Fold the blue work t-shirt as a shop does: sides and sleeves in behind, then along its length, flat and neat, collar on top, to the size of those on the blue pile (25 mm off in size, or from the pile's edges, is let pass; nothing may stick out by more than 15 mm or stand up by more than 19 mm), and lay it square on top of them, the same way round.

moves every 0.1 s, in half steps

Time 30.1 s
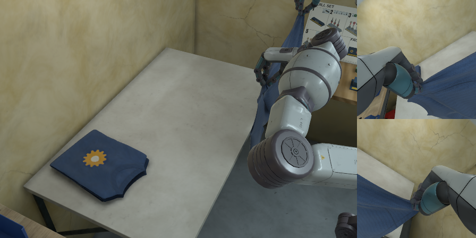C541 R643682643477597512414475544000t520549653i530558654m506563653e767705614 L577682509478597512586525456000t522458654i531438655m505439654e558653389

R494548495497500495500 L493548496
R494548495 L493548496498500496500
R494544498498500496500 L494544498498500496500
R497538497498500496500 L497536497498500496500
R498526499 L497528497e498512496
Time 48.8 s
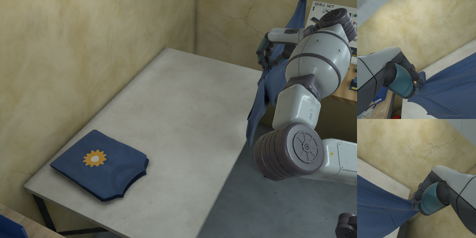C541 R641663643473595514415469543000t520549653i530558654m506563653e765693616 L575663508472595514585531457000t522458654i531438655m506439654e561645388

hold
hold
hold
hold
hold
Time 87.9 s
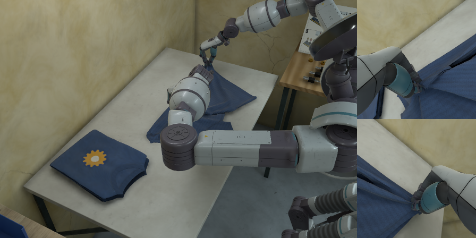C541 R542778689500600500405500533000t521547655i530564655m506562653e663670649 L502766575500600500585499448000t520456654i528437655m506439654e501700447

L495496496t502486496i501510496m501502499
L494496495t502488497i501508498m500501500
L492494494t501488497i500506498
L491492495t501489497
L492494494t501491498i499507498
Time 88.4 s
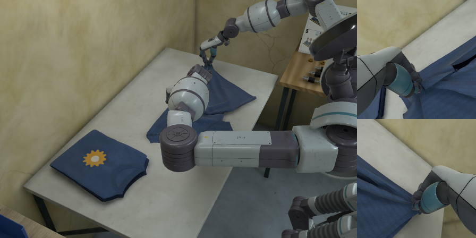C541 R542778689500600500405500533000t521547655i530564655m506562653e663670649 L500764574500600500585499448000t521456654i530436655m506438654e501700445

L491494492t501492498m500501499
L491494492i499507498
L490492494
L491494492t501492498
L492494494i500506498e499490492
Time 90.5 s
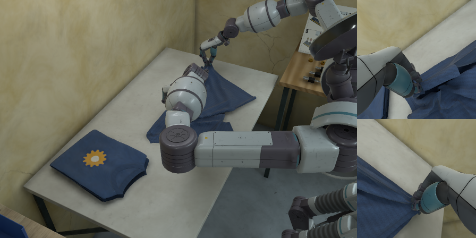C541 R542778689500600500405500533000t521547655i530564655m506562653e663670649 L496761572500600500586500448000t521455654i531436655m506438654e500697442

L479484516502498504500t504468487i498523490m501509495
L472480521
L468476523503498505500
L465476523503498505500m501507496e500484516
L465476523503498505500
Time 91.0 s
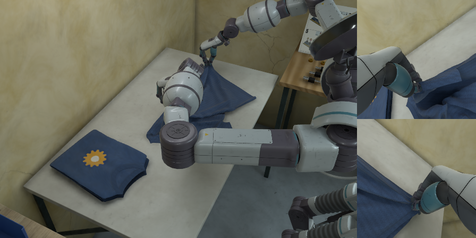C541 R542778689500600500406500533000t521547655i530564655m506562653e663670649 L489757576497600502586503450000t520455654i529436655m506440653e501696446

L464476524502498504500
L465474526503498505500
L471478522
L475482518502498504500
L481486513
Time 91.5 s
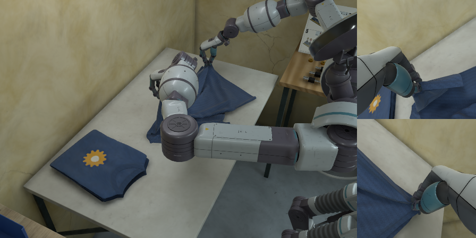C541 R542778689500600500405500533000t521547655i530564655m506562653e663670649 L481751582494600503587507451000t520455654i529436655m506440653e501693451

L487490510503500503500e500490506
L493494505502500501500e500492503
hold
L498500499
hold
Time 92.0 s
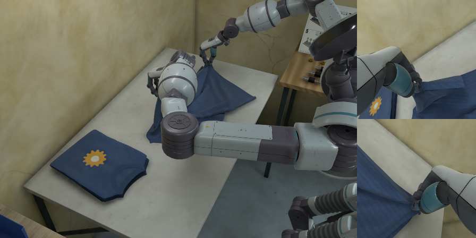C541 R542778689500600500405500533000t521547655i530564655m506562653e663670649 L478750584493600504587508451000t520455654i529436655m506440653e501692452

hold
L500500500
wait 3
R499494502t504533487i499478491m501494497
R496486502t503526491i499483493m500496498
R495476503t502520493i500487495m500498499
R493470505500502500500t502517495i500489496m500499499
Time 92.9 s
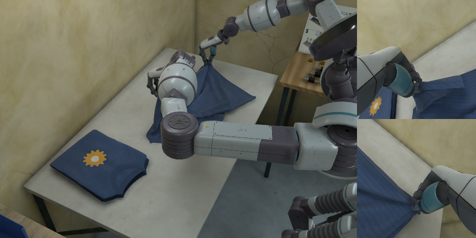C541 R542775690500600500405500533000t520548654i529565656m506562654e663670649 L478750584493600504587508451000t520455654i529436655m506440653e501692452

R491460505t502514496i500489497m500499500
R486454507500504500500t501512497i499490497m500499500
R486450507t501510497i499491497m500499500
R486452507t501510497i499492497
R486450507500502500500t501509497i499493497
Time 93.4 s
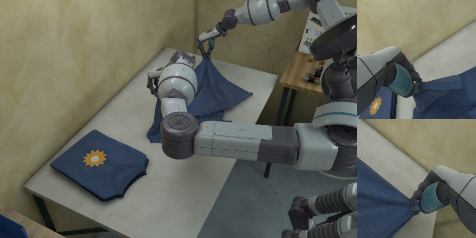C541 R539764691500600500406500535000t521547655i530565656m506564654e663666648 L478750584493600504587508451000t520455654i529436655m506440653e501692452

R488452508500504500500i500493498m500499500
R489456507t501508498
R491464505
R493474505501502498500m500499499
R496482505t501508498i499494498
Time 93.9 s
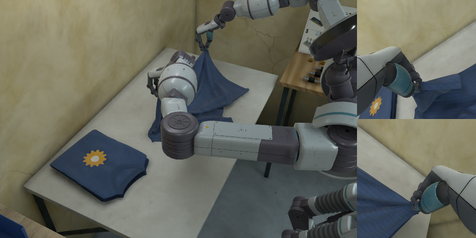C541 R536755693500600500407500537000t521547655i531565656m505564655e662663647 L478750584493600504587508451000t520455654i529436655m506440653e501692452

hold
hold
R500498500
hold
Rt501507498
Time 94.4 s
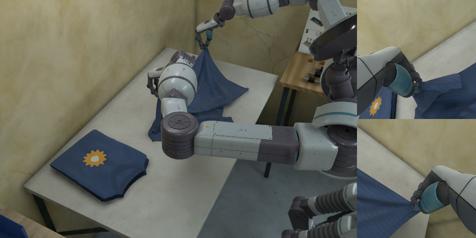C541 R536753693501600501407500537000t520548655i530565656m505564655e662662647 L478750584493600504587508451000t520455654i529436655m506440653e501692452

hold
hold
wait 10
R502494504500502503500
R503486505500502506500t502514496i499490497m501497499
R505480507502502507500t503523492i499483494m501494497
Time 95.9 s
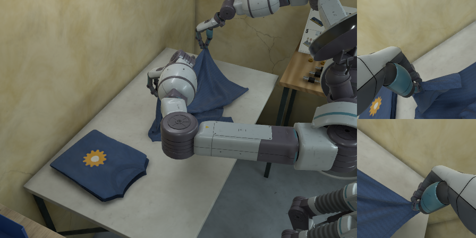C541 R536752694499600501408499538000t520548654i530565656m506564654e663662647 L478750584493600504587508451000t520455654i529436655m506440653e501692452

R506482505502502507500t504533486i498477490m501491495
R505488504t505535485i498476489
Ri497477490
hold
hold
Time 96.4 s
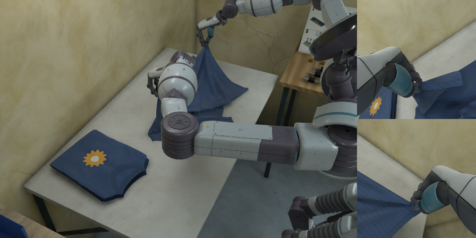C541 R537749694496600502408495539000t519549654i530564655m506563654e666662647 L478750584493600504587508451000t520455654i529436655m506440653e501692452

Rm501492496
hold
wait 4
R500500497 L500500497 B501499500
R501500493 L501500493 B502497500
R501500490 L501500490 B502496500
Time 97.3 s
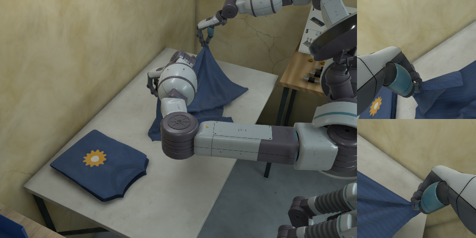C541 R537749694496600502408495539000t519549654i530563655m506563654e666661648 L478750583493600504587508451000t520455654i529436655m506440653e501692452

R502502488 L502500488 B503495500
R502502486 L503500487 B504494500
R501500483 L503500481 B505492500
R501500480 L500502479 B506491500
R501500477 L501500477 B506490500
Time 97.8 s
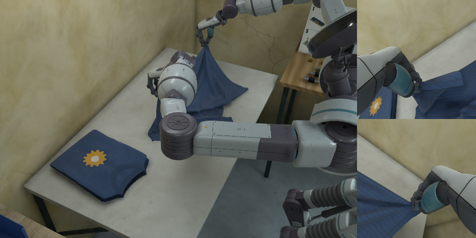C541 R537749694496600502408495539000t519549654i530563655m506563654e666660651 L478750583493600504587508452000t520455654i529436655m506440653e500693451

R502500476 L504500477 B507489500
R503500471 L503500471 B507488500
R504500470 L503500469e499494467 B508487500
R503500469 L503500469 B508486500
R503500469 L503500469 B509486500
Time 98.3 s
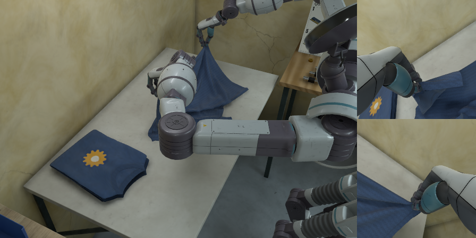C541 R537749694496600502408495539000t519549654i530563655m506563654e668658658 L478749583492600504587509451000t520455654i529436655m506440653e499692451

R504502467 L503502466 B509485500
R503500466 L503500466 B509485500
R502500463 L501500464 B509485500
R504500464 L504500464 B510485500
R504500464 L502500463e501494464 B510484499
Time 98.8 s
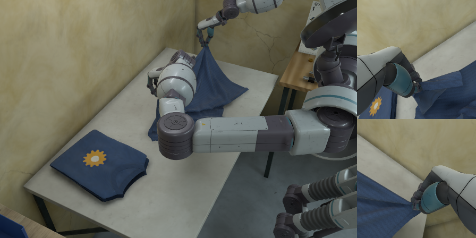C541 R537749694496600502408495539000t519549654i530563655m506563654e669656666 L478750583493600504587509451000t520455654i529436655m506440653e498693451

R501500464 L503500466e501492464 B510484500
R503500466 L503500466 B509485500
R504500467 L504498467 B509485500
R504498464 L503498466 B509486499
R501498467 L503500466 B509486500
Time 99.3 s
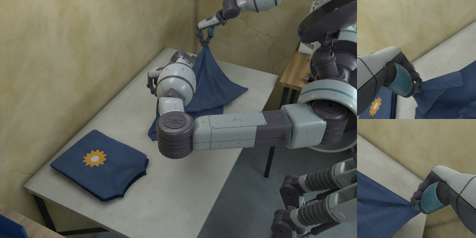C541 R537749695496600502408495539000t519549654i530563655m506563654e670655674 L478749584493600504587509451000t520455654i529436655m506440653e498692452

R502502470 L503502469 B508487500
R502502473 L500500472 B508487500
R505500473 L503500474 B507488500
R503498474 L503500474e504494477 B507489500
R502500476 L502500478 B506491500
